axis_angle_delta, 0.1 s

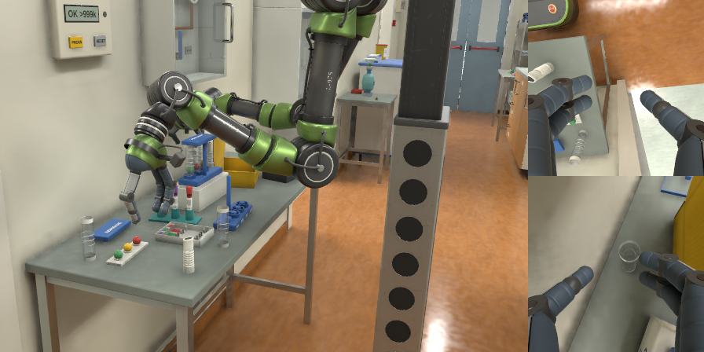R 701 -334 158, 31 -56 -77, -90 -43 -5, 47, tips 0 -33 146, 12 32 147, -12 32 147. L 364 490 222, 0 0 -100, 21 98 0, 50, tips 0 34 146, 12 -33 146, -12 -33 146. Base. Camera -166 1354 593, 31 -91 -28, -94 -33 3

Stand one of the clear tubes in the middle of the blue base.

right position: 0.2 -3.5 -1.6; rotation: 0.48 0.70 -0.53 5.6; gripper: 4.8; thumb: 0.0 0.0 0.0; index: 0.0 0.1 0.0; middle: 0.0 0.1 0.0
left position: 0.0 0.0 0.0; gripper: 5.0; thumb: 0.0 0.0 -0.1; index: 0.0 -0.1 0.0; middle: 0.0 -0.1 0.0
base: 0.0 0.0 0.0
